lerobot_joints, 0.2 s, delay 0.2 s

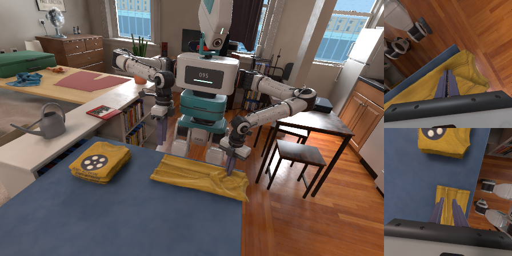R joints 105 24 -99 91 99 -85 -26, 497 -86 972, 9 0 -100, -100 -2 -9, 26. L joints 95 49 -112 110 87 -71 35, 425 223 823, 0 0 -100, 44 90 0, 4. Torso joints 342. Base. Camera 1120 174 1442, -84 -18 -51, -26 96 9
{"right_j1.pos": 105.0, "right_j2.pos": 24.3, "right_j3.pos": -98.7, "right_j4.pos": 91.0, "right_j5.pos": 99.1, "right_j6.pos": -85.4, "right_j7.pos": -25.6, "right_grip.pos": 21, "left_j1.pos": 94.7, "left_j2.pos": 48.7, "left_j3.pos": -111.9, "left_j4.pos": 109.7, "left_j5.pos": 86.6, "left_j6.pos": -71.4, "left_j7.pos": 34.7, "left_grip.pos": 3, "t1.pos": 342.1, "forward.pos": 0.0, "left.pos": 0.0, "turn_left.pos": 0.0}

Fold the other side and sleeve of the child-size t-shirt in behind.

{"right_j1.pos": 105.0, "right_j2.pos": 24.3, "right_j3.pos": -98.7, "right_j4.pos": 91.0, "right_j5.pos": 99.1, "right_j6.pos": -85.4, "right_j7.pos": -25.6, "right_grip.pos": 21, "left_j1.pos": 95.5, "left_j2.pos": 49.0, "left_j3.pos": -111.3, "left_j4.pos": 109.8, "left_j5.pos": 87.5, "left_j6.pos": -72.4, "left_j7.pos": 34.4, "left_grip.pos": 2, "t1.pos": 342.1, "forward.pos": 0.2, "left.pos": 0.0, "turn_left.pos": 0.0}
